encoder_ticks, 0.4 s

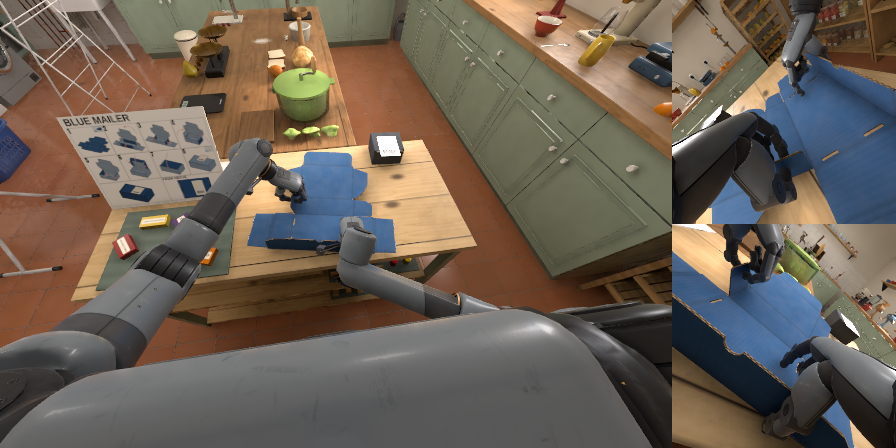R joints 3 31 -55 112 -17 -73 73, 443 -90 797, 4 0 -100, 99 -14 4, 49, tips 16 1 123, 28 90 125, 6 44 70, -13 40 62. L joints 40 19 -29 68 69 -78 -70, 599 65 830, 4 0 -100, 10 99 0, 4, tips 18 -28 108, 24 -52 109, 6 -44 75, -13 -40 67. Torso joints 708. Head -8 59. Camera 113 -10 1448, 52 -7 -85, -14 -99 0
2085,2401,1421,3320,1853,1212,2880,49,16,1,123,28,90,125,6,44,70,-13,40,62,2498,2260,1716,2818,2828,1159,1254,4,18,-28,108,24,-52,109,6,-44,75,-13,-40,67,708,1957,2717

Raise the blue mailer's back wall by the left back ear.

2094,2394,1421,3300,1878,1208,2869,46,16,5,123,28,91,126,6,44,72,-13,40,64,2457,2276,1718,2884,2810,1173,1268,0,18,-35,107,24,-50,109,6,-43,75,-13,-40,66,707,1957,2717
